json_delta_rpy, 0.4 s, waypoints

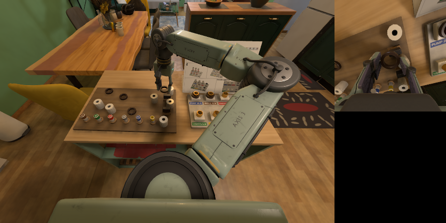R 711 23 115, 0 1 -100, -35 -94 -1, 48. Base. Head 1 53. Camera 230 1 536, 60 1 -80, 1 -100 0

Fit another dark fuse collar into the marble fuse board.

{"arm": {"position": {"x": 4.9, "y": -150.5, "z": -0.9}, "rotation": {"roll": -0.7, "pitch": -0.1, "yaw": -5.0}, "grip": 0.34}, "base": {"forward": -0.1, "left": 0.0, "turn_left": 0.0}}
